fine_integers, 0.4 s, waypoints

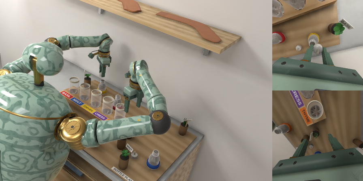R 462 -251 181, 0 0 -100, 98 -17 0, 69. L 655 121 135, 0 0 -100, 50 87 0, 30. Base. Camera -441 -801 929, 73 44 -52, 59 -80 15
46158,-25100,18102,-24071,-20174,18,6905,65509,12138,13521,8101,30312,43,3025,0,0,0

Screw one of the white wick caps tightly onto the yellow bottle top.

46166,-25081,18115,-24073,-20176,12,6905,64564,10337,14158,8096,30330,-45,2474,-4,3,0
